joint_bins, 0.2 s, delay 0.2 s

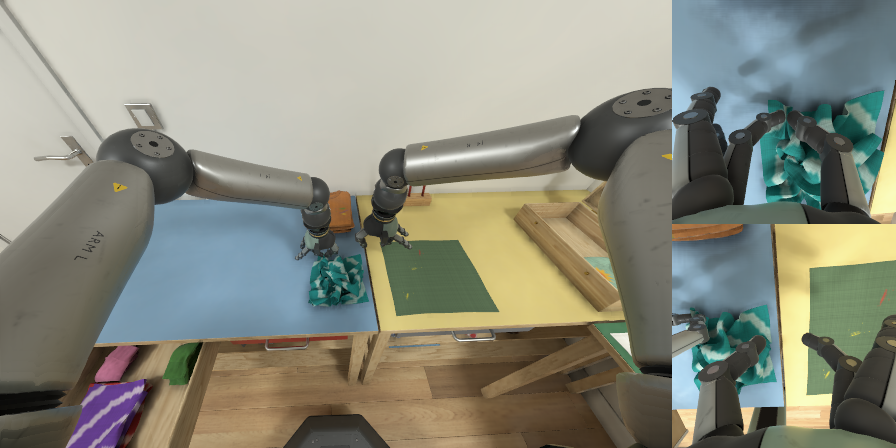R joints 113 23 -125 97 -58 6 -109, 601 -135 885, 21 1 -98, 4 -100 0, 42, tips 0 -31 145, 23 103 129, 0 29 147, -23 103 129. L joints 104 5 -128 81 -51 8 -111, 622 29 813, 20 -3 -98, -16 -99 0, 0, tips 0 13 145, 23 -77 145, 0 -5 147, -23 -84 143. Torso joints 680. Base. Camera 139 -3 1412, 72 -2 -69, -3 -100 0

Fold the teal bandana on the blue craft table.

128 128 128 128 128 128 128 85 128 128 128 128 128 128 128 128 128 128 128 128 129 134 127 132 128 127 127 0 128 128 128 128 128 128 128 128 128 128 128 128 128 128 128 128
